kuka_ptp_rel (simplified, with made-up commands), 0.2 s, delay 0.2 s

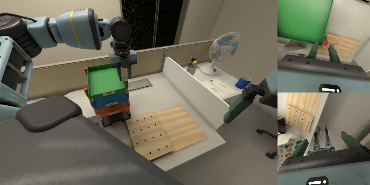R joints 113 29 -62 116 -69 115 -87, 347 -116 454, 0 0 -100, 0 -100 0, 110. L joints 134 58 -112 104 105 -88 -84, 458 330 346, 0 0 -100, 80 -60 0, 34. Torso joints 482. Base. Head 32 44. Camera 129 44 658, 61 38 -70, 53 -85 0

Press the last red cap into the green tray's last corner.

R: PTP_REL {A1 -0.36, A2 0.10, A3 -0.15, A4 -0.05, A5 -0.24, A6 -0.11, A7 -0.25}
L: PTP_REL {A1 2.19, A2 2.39, A3 1.47, A4 5.39, A5 1.69, A6 -2.14, A7 3.61}
SET_torso({t1 1.1})
